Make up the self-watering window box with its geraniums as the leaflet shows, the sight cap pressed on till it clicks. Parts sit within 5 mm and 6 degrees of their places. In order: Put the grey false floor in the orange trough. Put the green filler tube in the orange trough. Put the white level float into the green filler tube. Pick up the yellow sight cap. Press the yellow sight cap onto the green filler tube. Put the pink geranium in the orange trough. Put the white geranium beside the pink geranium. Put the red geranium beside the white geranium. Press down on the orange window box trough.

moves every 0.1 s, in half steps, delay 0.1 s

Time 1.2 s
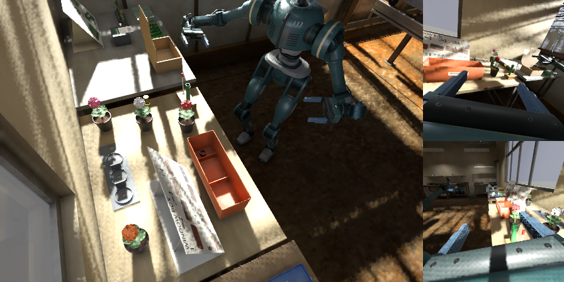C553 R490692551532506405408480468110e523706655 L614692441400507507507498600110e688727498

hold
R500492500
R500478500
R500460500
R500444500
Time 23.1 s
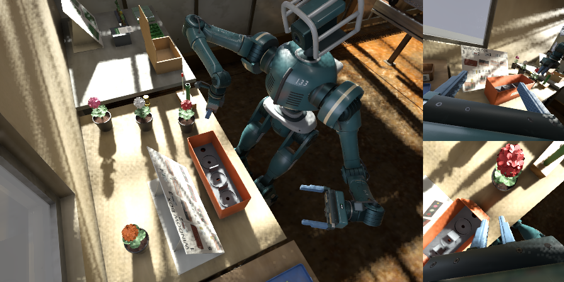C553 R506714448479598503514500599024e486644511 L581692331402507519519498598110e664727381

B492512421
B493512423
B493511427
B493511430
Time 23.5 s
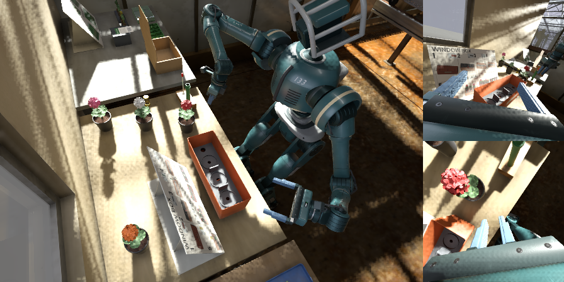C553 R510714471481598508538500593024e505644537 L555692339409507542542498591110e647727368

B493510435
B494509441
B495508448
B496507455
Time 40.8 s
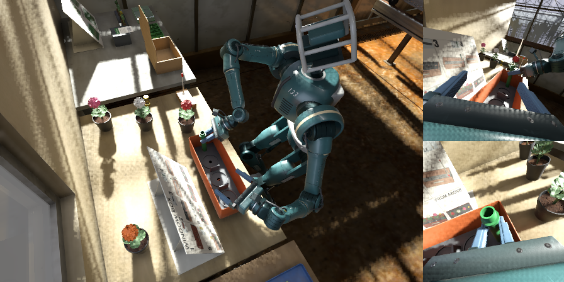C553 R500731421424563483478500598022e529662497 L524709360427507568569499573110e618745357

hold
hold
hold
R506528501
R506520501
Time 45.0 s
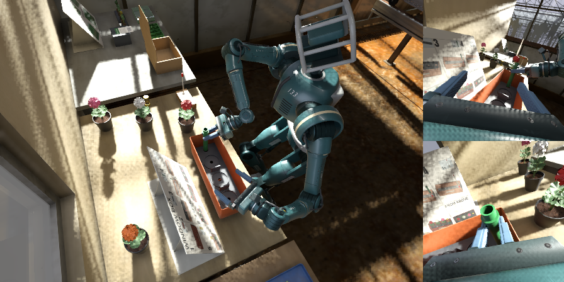C553 R502727422415549481478500598021e531660494 L524710360427507568569498573110e618745357

R500514500
R498514500
R498512500
R498508500
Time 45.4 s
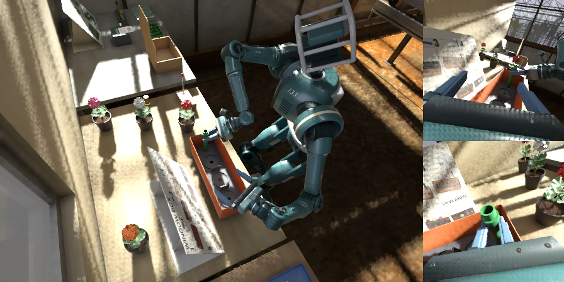C553 R502729422415549481478500598021e530662493 L524710360427507568569498573110e618745357

Re503496496
hold
hold
hold
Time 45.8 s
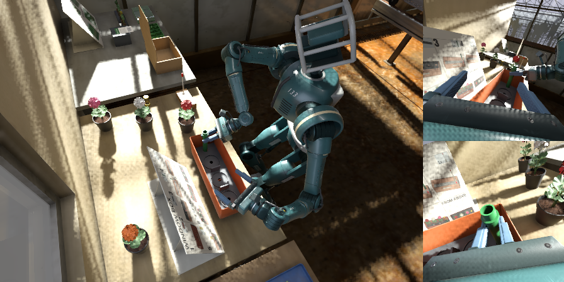C553 R501730422415549481478500598021e531661493 L524710360427507568569498573110e618745357

R500504500
R500508500
R500510500
R500508500
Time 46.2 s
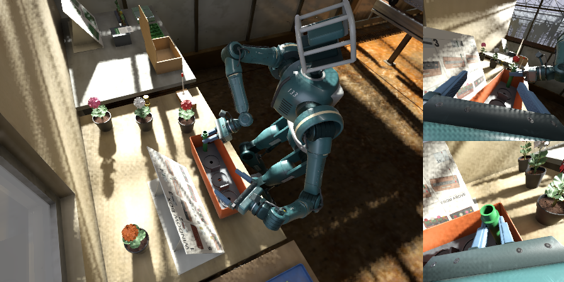C553 R501731422415549481479500598021e531662493 L524710360427507568569498573110e618745357

R500504500
hold
hold
R500508500
R500516500
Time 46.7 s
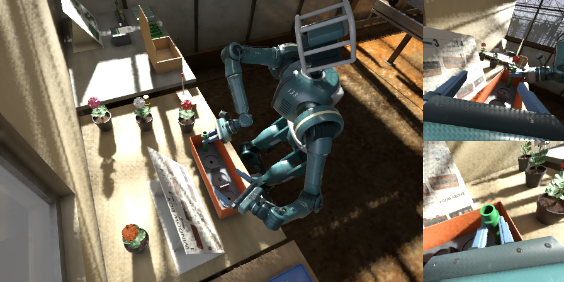C553 R501732422415549481478500598021e530663492 L524710360427507568569499573110e618745357

R500518500
R500516500
R500510500
hold
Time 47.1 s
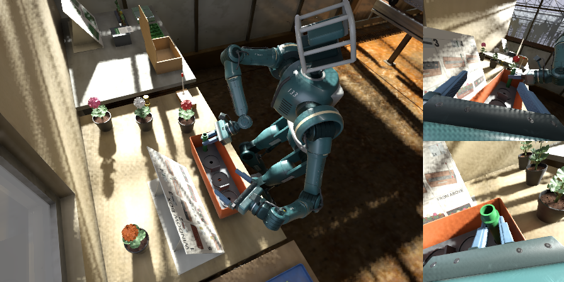C553 R501736422415549481478500598021e530665492 L524710360427507568569498573110e618745357

hold
R500502500500500500515
hold
hold
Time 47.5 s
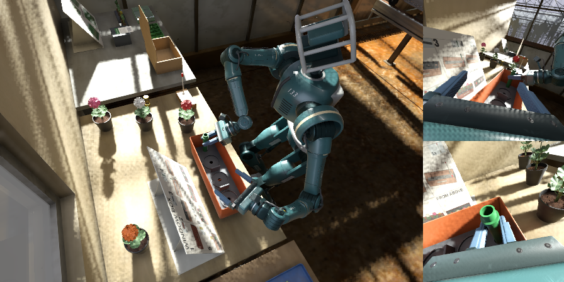C553 R501736422415549481478500598036e530665491 L524710360427507568569498573110e618745357

hold
R506496501
R520488503
R535478510
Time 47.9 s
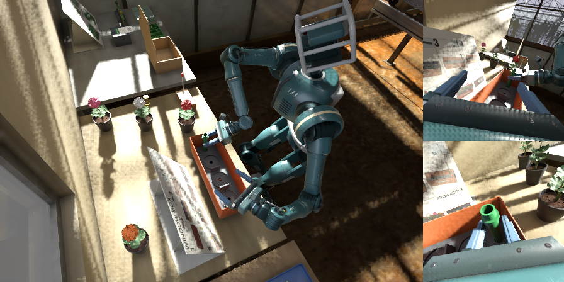C553 R503735422415549481479500598036e530665491 L524710360427507568569498573110e618745357

R549470519e505472505
R540468540500504498500e502466521
R507472566500508498500e495468550
R479478586501510496500e491472574
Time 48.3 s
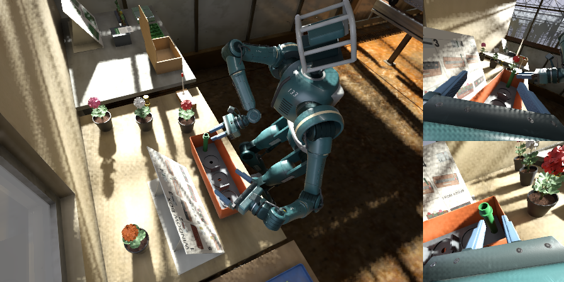C553 R510728431415550483481500598036e530658497 L524710360427507568569498573110e618745357

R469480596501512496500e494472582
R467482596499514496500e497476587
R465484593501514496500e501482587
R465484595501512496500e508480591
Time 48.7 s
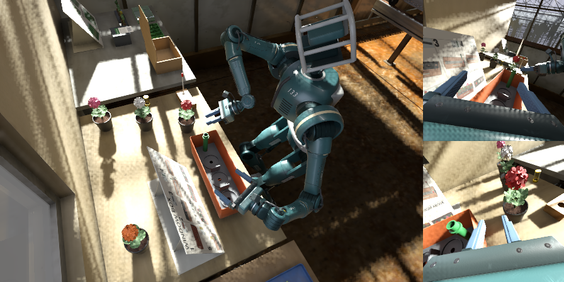C553 R503724452415552492490500600036e530653516 L524710360427507569569499573110e618745357

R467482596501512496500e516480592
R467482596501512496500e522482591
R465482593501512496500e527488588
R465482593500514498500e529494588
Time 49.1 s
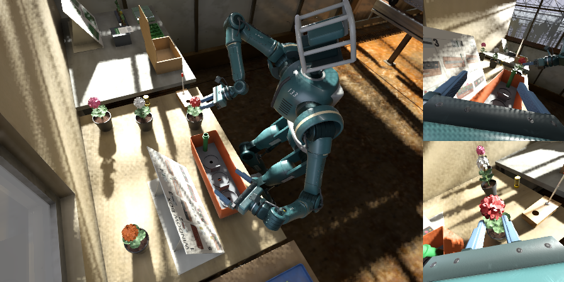C553 R495720473416555499499500600036e534649537 L524710360427507569569498573110e618745357

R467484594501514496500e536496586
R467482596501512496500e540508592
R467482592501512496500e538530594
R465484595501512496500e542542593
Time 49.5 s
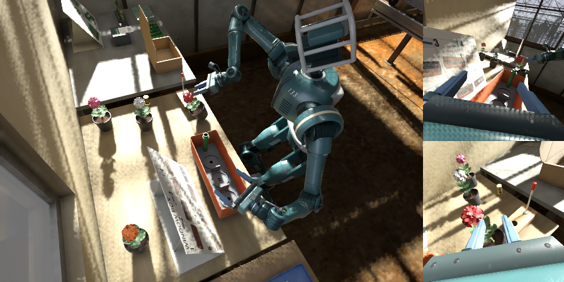C553 R488716492418557506507500600036e541650552 L524710360427507569569499573110e618745357

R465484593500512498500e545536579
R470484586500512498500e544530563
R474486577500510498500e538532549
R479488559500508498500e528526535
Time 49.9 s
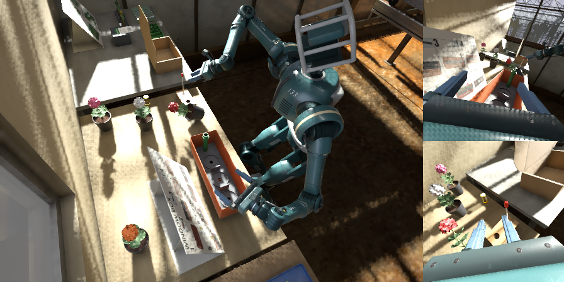C553 R480713513420559514517500599036e553660573 L524710360427507569569498573110e618745357

R485492540500506498500
R492496523
R496498509
hold
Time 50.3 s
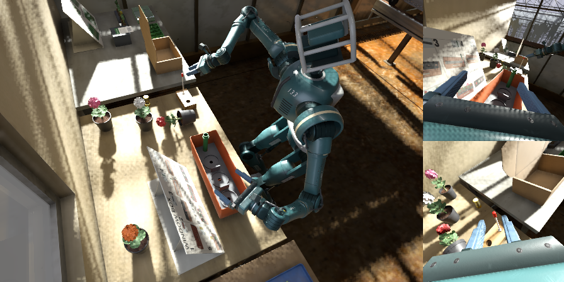C553 R478711519421560516519499598036e555662576 L524710360427507568569499573110e618745357

hold
hold
hold
hold
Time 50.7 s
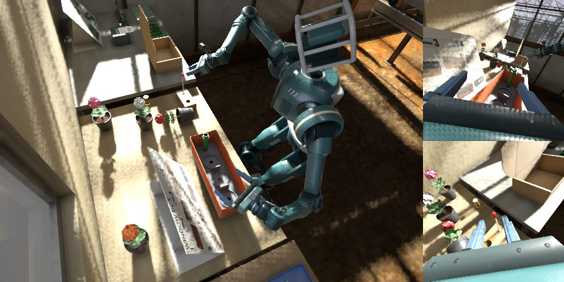C553 R478711519421559516519499598036e555662576 L524710360427507568569498573110e618745357

hold
hold
hold
hold
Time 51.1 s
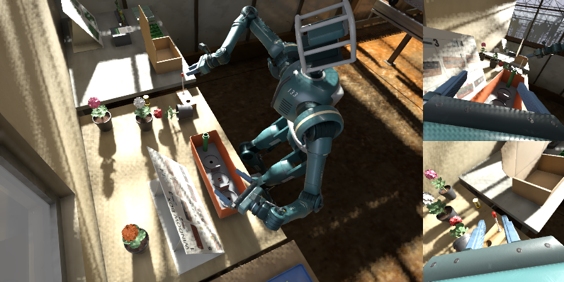C553 R478711519421559516519499598036e555662576 L524710360427507568569498573110e618745357

hold
hold
hold
R489506502
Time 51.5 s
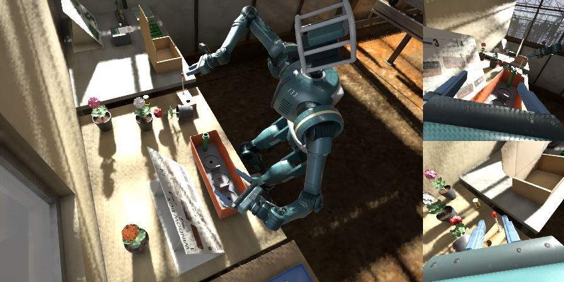C553 R478711519421559516519499598036e555662576 L524710360427507568569498573110e618745357

R479512504500502500500
R470520507
R468522509
R472522507
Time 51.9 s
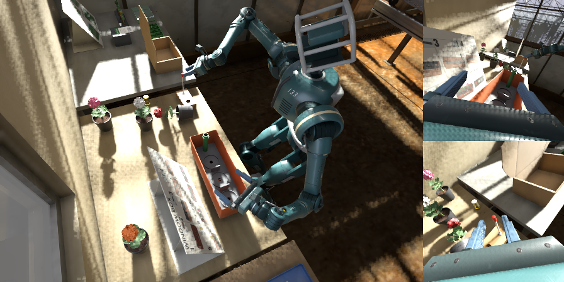C553 R473715520421559517520499598036e554663575 L524710360427507568569498573110e618745357

R479516504
R483512503
R489508502
R494504501
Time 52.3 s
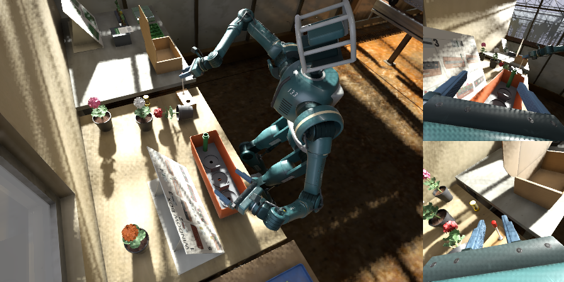C553 R468718521421559517520499598036e551664573 L524710360427507568569498573110e618745357

hold
hold
R500500500500500500471
hold
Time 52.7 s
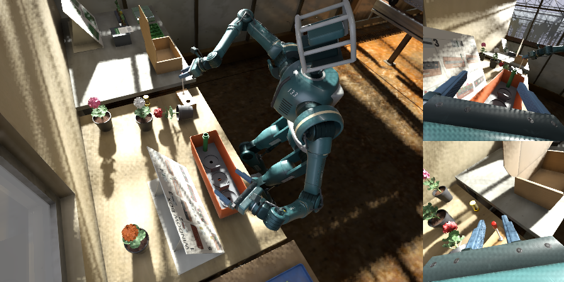C553 R468718521421559517520499598036e551664573 L524710360427507568569498573110e618745357

hold
hold
hold
hold
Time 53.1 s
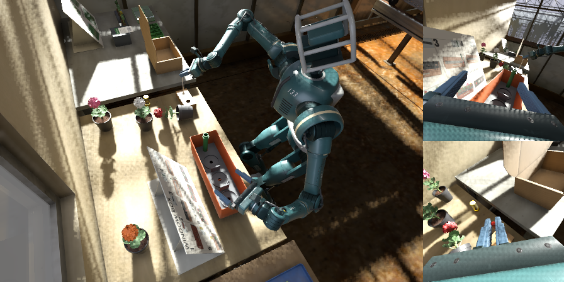C553 R468718521421559517520499598009e551664573 L524710360427507568569498573110e618745357

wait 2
R500484500e504486499
R500464500
R502442498
R503428492500498500500
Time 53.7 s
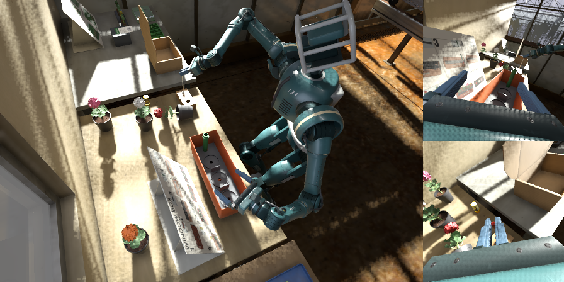C553 R468713521421559517520499598009e553661573 L524710360427507568569498573110e618745357

R514426468500490500500
R525436441500484500500e504466489
R533452418500478500500e495466481
R536470409500474500500e490474478
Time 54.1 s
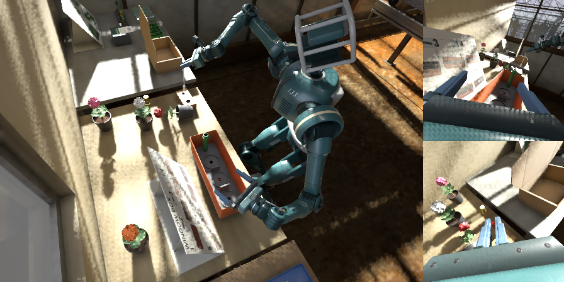C553 R471699514420559511513500599009e554656572 L524710360427507568569499573110e618745357

R538478403500472500500e486476473
R540480401500472500500e483476469
R540478403500472500500e484476467
R539478405500472500500e484476465
